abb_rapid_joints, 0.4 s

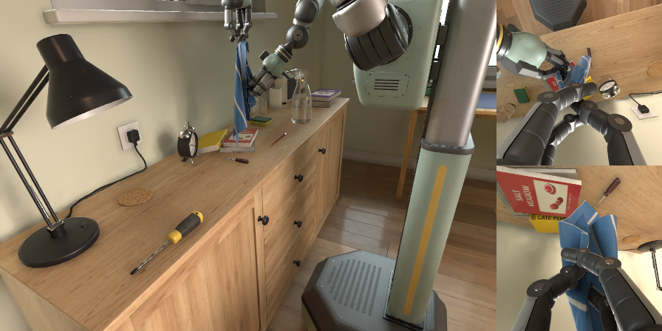R joints 123 20 -108 130 -55 -24 76, 497 45 462, 58 38 -72, -55 84 -1, 0, tips 0 1 142, 23 -13 140, 0 15 149, -23 -12 141. L joints 152 11 -130 89 -72 61 48, 508 102 640, -1 0 -100, 29 96 0, 0, tips 0 -2 140, 23 13 140, 0 -16 149, -23 8 141. Torso joints 692. Base. Camera -34 970 667, 47 -77 -43, -86 -50 -6
T_ROB_R: MoveAbsJ [122.8,20.1,-108.4,130.3,-55.1,-23.5,75.7], vmax, fine, tool0;
T_ROB_R: g_MoveTo 0.0;
T_ROB_R: Set_thumb [0.0,0.5,142.4];
T_ROB_R: Set_index [23.0,-12.6,140.1];
T_ROB_R: Set_middle [0.0,15.3,149.2];
T_ROB_R: Set_ring [-23.0,-11.6,140.6];
T_ROB_L: MoveAbsJ [152.2,10.7,-129.7,88.7,-72.2,61.0,48.1], vmax, fine, tool0;
T_ROB_L: g_MoveTo 0.0;
T_ROB_L: Set_thumb [0.0,-2.4,140.4];
T_ROB_L: Set_index [23.0,12.5,140.1];
T_ROB_L: Set_middle [0.0,-15.6,149.4];
T_ROB_L: Set_ring [-23.0,8.3,140.6];
Set_torso [692.4];
Set_base [0.0,0.0,0.0];

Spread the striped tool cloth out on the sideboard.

T_ROB_R: MoveAbsJ [125.6,30.3,-108.3,127.1,-51.8,-3.4,53.8], vmax, fine, tool0;
T_ROB_R: g_MoveTo 0.1;
T_ROB_R: Set_thumb [0.0,19.2,129.9];
T_ROB_R: Set_index [23.0,-12.6,139.5];
T_ROB_R: Set_middle [0.0,-8.5,139.9];
T_ROB_R: Set_ring [-23.0,-12.6,139.7];
T_ROB_L: MoveAbsJ [152.4,11.8,-130.2,92.5,-67.7,59.5,36.9], vmax, fine, tool0;
T_ROB_L: g_MoveTo 0.5;
T_ROB_L: Set_thumb [0.0,-16.9,130.1];
T_ROB_L: Set_index [23.0,13.4,139.6];
T_ROB_L: Set_middle [0.0,8.1,139.9];
T_ROB_L: Set_ring [-23.0,8.4,140.1];
Set_base [0.1,0.0,0.0];
